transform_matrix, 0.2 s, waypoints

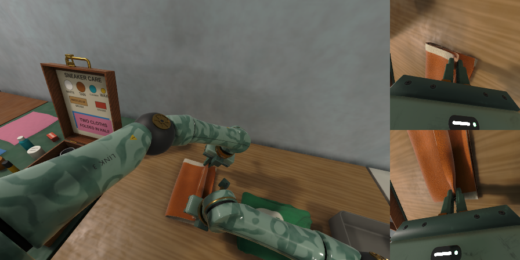R 369 88 46, 27 36 -89, 4 -93 -37, 7. L 570 98 47, 8 44 -89, 5 -90 -44, 8. Base. Head 17 40. Camera 152 25 591, 73 22 -65, 29 -96 0
right matrix: 0.961 0.045 0.273 0.369 -0.060 -0.929 0.364 0.088 0.270 -0.366 -0.890 0.046; gripper: 0.007
left matrix: 0.996 0.055 0.077 0.570 0.015 -0.896 0.443 0.098 0.093 -0.440 -0.893 0.047; gripper: 0.008
base: 0.000 0.000 0.000
head: 0.299 0.701

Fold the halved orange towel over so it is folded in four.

right matrix: 0.960 0.046 0.276 0.369 -0.061 -0.929 0.366 0.086 0.273 -0.368 -0.889 0.044; gripper: 0.006
left matrix: 0.995 0.050 0.081 0.570 0.008 -0.892 0.453 0.093 0.095 -0.450 -0.888 0.045; gripper: 0.004
